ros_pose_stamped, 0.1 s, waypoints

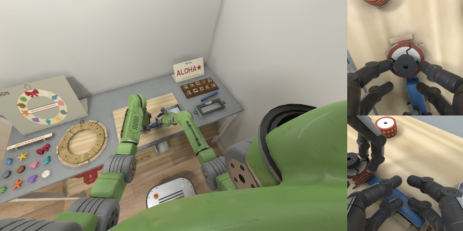R 545 -79 62, 55 47 -69, 65 -76 0, 6, tips 18 -11 147, 18 11 146, -18 11 147, -18 -11 147. L 526 17 64, 0 0 -100, 98 -22 0, 34, tips 18 25 146, 18 -25 147, -18 -25 147, -18 25 146. Base. Camera 97 -23 828, 50 -17 -85, -33 -94 0
right_pose: {position: {x: 0.5453, y: -0.0789, z: 0.0618}, orientation: {x: -0.860, y: -0.321, z: -0.372, w: 0.137}}
right_gripper: {position: 0.0060}
right_thumb: {thumb_x: 0.0184, thumb_y: -0.0114, thumb_z: 0.1466}
right_index: {index_x: 0.0184, index_y: 0.0107, index_z: 0.1462}
right_middle: {middle_x: -0.0184, middle_y: 0.0110, middle_z: 0.1465}
right_ring: {ring_x: -0.0184, ring_y: -0.0110, ring_z: 0.1466}
left_pose: {position: {x: 0.5258, y: 0.0167, z: 0.0642}, orientation: {x: -0.780, y: -0.625, z: 0.000, w: 0.000}}
left_gripper: {position: 0.0344}
left_thumb: {thumb_x: 0.0179, thumb_y: 0.0254, thumb_z: 0.1464}
left_index: {index_x: 0.0184, index_y: -0.0250, index_z: 0.1465}
left_middle: {middle_x: -0.0184, middle_y: -0.0249, middle_z: 0.1465}
left_ring: {ring_x: -0.0184, ring_y: 0.0248, ring_z: 0.1465}
base: {forward: 0.0000, left: 0.0000, turn_left: 0.000}

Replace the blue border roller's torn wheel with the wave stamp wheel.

right_pose: {position: {x: 0.5430, y: -0.0789, z: 0.0580}, orientation: {x: -0.862, y: -0.324, z: -0.364, w: 0.137}}
right_gripper: {position: 0.0062}
right_thumb: {thumb_x: 0.0184, thumb_y: -0.0112, thumb_z: 0.1466}
right_index: {index_x: 0.0184, index_y: 0.0110, index_z: 0.1463}
right_middle: {middle_x: -0.0184, middle_y: 0.0113, middle_z: 0.1475}
right_ring: {ring_x: -0.0184, ring_y: -0.0129, ring_z: 0.1485}
left_pose: {position: {x: 0.5145, y: 0.0270, z: 0.0642}, orientation: {x: -0.980, y: -0.199, z: 0.000, w: 0.000}}
left_gripper: {position: 0.0348}
left_thumb: {thumb_x: 0.0179, thumb_y: 0.0264, thumb_z: 0.1474}
left_index: {index_x: 0.0184, index_y: -0.0252, index_z: 0.1470}
left_middle: {middle_x: -0.0184, middle_y: -0.0252, middle_z: 0.1466}
left_ring: {ring_x: -0.0184, ring_y: 0.0239, ring_z: 0.1459}
base: {forward: -0.0004, left: 0.0004, turn_left: 0.000}
